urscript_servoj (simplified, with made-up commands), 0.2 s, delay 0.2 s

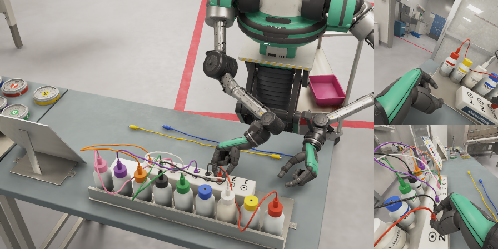R joints 53 -7 -56 54 -15 -102 156, 615 -56 86, 67 -10 -73, -18 -98 -4, 2, tips 15 35 124, 16 60 125, 7 45 64, -10 43 57, -21 41 52. L joints 39 53 -71 105 -19 -41 158, 551 135 60, 55 -67 -50, -78 -63 -1, 14, tips 15 -26 124, 15 -68 126, 6 -43 74, -10 -40 66, -21 -39 60. Torso joints 333. Base. Camera 1526 182 1072, -72 -27 -64, -33 94 -3
right: servoj([0.9314, -0.1241, -0.9691, 0.9339, -0.2699, -1.7882, 2.7256])
right: rq_move(249)
right: set_thumb([0.015, 0.035, 0.124])
right: set_index([0.016, 0.060, 0.125])
right: set_middle([0.007, 0.045, 0.064])
right: set_ring([-0.010, 0.043, 0.057])
right: set_little([-0.021, 0.041, 0.052])
left: servoj([0.6844, 0.9194, -1.2443, 1.8327, -0.3378, -0.7076, 2.7569])
left: rq_move(217)
left: set_thumb([0.015, -0.026, 0.124])
left: set_index([0.015, -0.068, 0.126])
left: set_middle([0.006, -0.043, 0.074])
left: set_ring([-0.010, -0.040, 0.066])
left: set_little([-0.021, -0.039, 0.060])
set_torso([0.333])
set_base([0.000, 0.000, 0.0000])

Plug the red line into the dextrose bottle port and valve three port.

right: servoj([0.9439, -0.1142, -1.0032, 0.9298, -0.2311, -1.7884, 2.7463])
right: rq_move(255)
right: set_thumb([0.016, 0.042, 0.122])
right: set_index([0.016, 0.053, 0.123])
left: servoj([0.6851, 0.9190, -1.2444, 1.8316, -0.3370, -0.7071, 2.7565])
left: rq_move(218)
left: set_index([0.015, -0.067, 0.126])
left: set_little([-0.021, -0.039, 0.059])
set_base([0.000, 0.000, -0.0001])
